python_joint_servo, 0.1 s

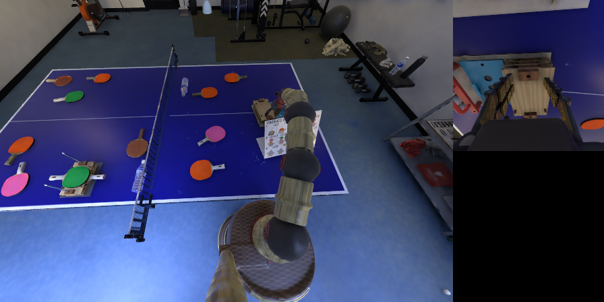R joints 17 65 16 43 13 41 144, 885 -215 124, 31 6 -95, -18 98 0, 68. Torso joints 324. Base. Head -3 60. Camera 49 185 1038, 49 -2 -87, -5 -100 0
arm.servo_j([0.293, 1.129, 0.271, 0.757, 0.226, 0.708, 2.522])
arm.gripper.move(0.068)
torso.move(0.324)
base.move(0.000, 0.000, 0.000)
head.move(-0.050, 1.052)

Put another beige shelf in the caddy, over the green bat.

arm.servo_j([0.290, 1.130, 0.269, 0.756, 0.213, 0.707, 2.532])
